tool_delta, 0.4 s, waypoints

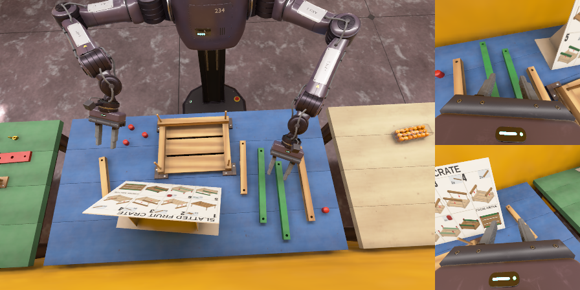R -409 750 288, -20 58 -79, -97 0 25, 46. L 226 854 199, -27 64 -72, -94 0 35, 52. Base. Camera 975, -1 94 35, 100 1 0

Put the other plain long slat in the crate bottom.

R500500500 L475365526530500474500 B500500500
